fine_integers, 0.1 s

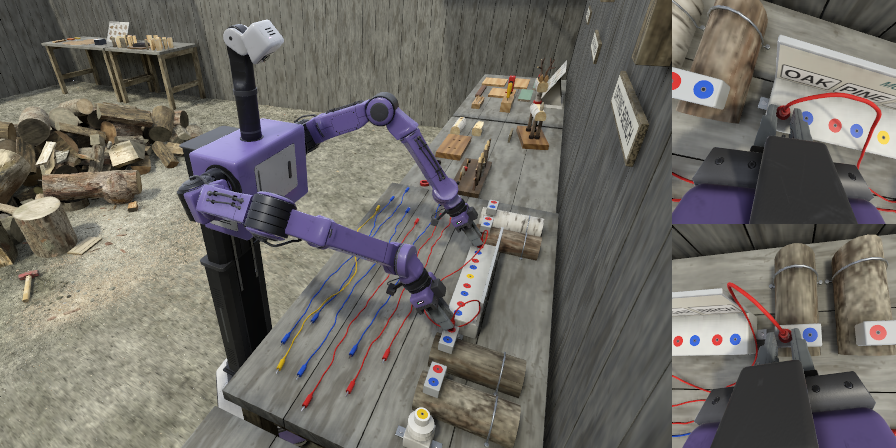R 697 -107 115, 61 10 -78, 17 -99 0, 23. L 682 343 81, 61 8 -79, 12 -99 0, 22. Base. Camera 821 -894 883, -41 74 -53, 88 47 -2
69748,-10662,11548,-29068,-2427,-10150,2255,68223,34313,8097,-29244,-1742,-10140,2214,0,0,0

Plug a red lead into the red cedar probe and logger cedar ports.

69177,-10765,12330,-29064,-2441,-10119,2255,67050,34206,9581,-29299,-1748,-10013,2214,-2,0,-5
